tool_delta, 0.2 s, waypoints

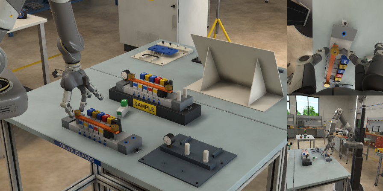R -286 843 1712, 0 100 0, 53 0 85, 36, tips 0 -31 176, 30 120 161, 0 29 179, -30 122 159. Base. Camera 938, -1 42 91, 100 2 0

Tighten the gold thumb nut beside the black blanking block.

R500500494500500500499t500500500i500505496m500500500r500503498 B500500500
